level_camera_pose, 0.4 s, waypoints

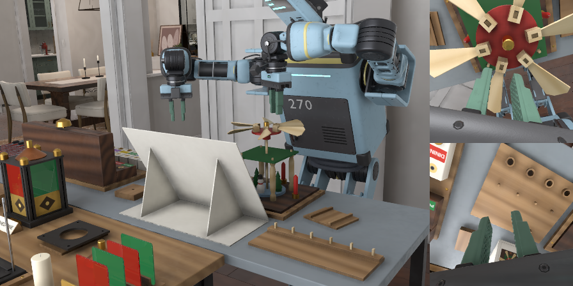R -147 319 1732, 0 100 0, 100 0 -1, 26. L 184 264 1505, 0 100 0, -38 0 93, 25. Base. Camera 551, -1 24 97, 100 4 0
R463580683500600500600500499026 L546566626500600500462500593025 B500500500

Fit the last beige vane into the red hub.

R463580683500600500600500499087 L553565618495600508435491575086 B501500500
